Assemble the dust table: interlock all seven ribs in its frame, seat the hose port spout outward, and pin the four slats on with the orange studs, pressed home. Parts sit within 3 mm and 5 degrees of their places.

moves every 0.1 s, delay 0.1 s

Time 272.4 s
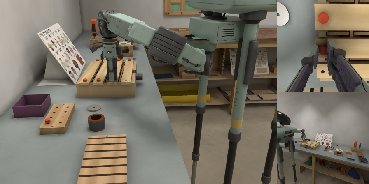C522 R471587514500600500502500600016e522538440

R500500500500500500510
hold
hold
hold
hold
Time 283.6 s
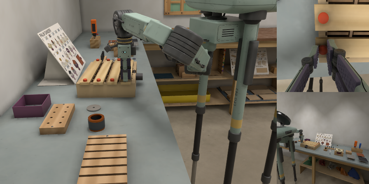C522 R486587514499600502502498600016e533537436

hold
hold
hold
R500500500500500500510
hold
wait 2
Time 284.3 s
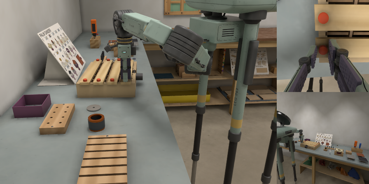C522 R486586514499600502502498600026e533537436

hold
hold
R500490500
R501478500500500500540
R507465500500500500540
R515458501500500500540
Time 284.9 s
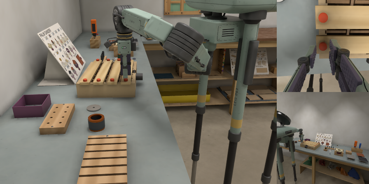C522 R486580514499600502502498600028e533535436

R526459501500500500539
R534466502
R536473502
R533479502
R524486501
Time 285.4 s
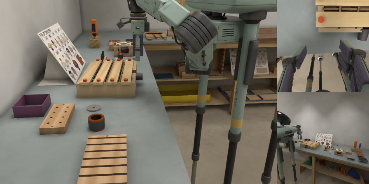C522 R501562514498600502502498600069e542528437

R515490500
R509494500
R506497501
R503499500
R502499500
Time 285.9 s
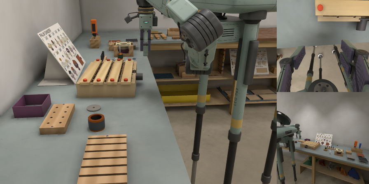C522 R508558515499600502502498600070e546526437

hold
hold
hold
hold
hold
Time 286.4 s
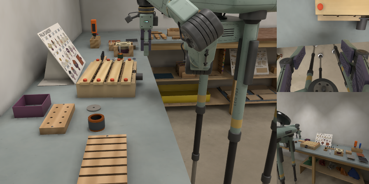C522 R508557515499600502502498600070e546526437

hold
hold
hold
hold
hold
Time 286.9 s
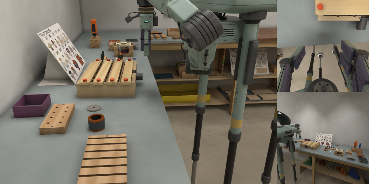C522 R508557515499600502502498600070e546526437

done
